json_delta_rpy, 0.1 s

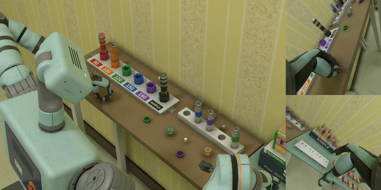R 317 -471 329, 0 0 -100, 100 0 0, 81, tips 13 -10 103, 18 89 104, 3 90 105. L 365 335 19, 0 0 -100, -92 38 0, 7, tips 13 -30 104, 20 -50 105, 5 -49 105. Base. Camera -212 -875 1237, 39 63 -67, 82 -57 -5

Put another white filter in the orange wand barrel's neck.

{"left": {"position": {"x": 2.4, "y": 2.1, "z": 5.0}, "grip": 0.06, "middle": {"middle_x": 0.0, "middle_y": 1.0, "middle_z": -0.3}}}
